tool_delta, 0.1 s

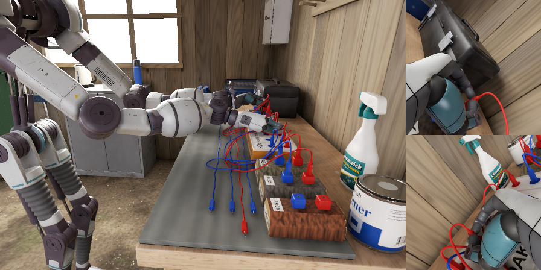R 299 294 934, 87 35 35, 38 -1 -92, 0, tips 27 47 134, 28 72 138, 9 56 78. L 336 268 1260, 92 19 -33, -34 0 -94, 0, tips 26 -46 133, 28 -70 137, 9 -55 78. Base. Camera 377, 0 33 94, 100 0 0

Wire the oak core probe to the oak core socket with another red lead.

R489501502500500501501t501524485i504475483m500500500 L486498503500499500500t501478487i504522485m500500500 B500500500
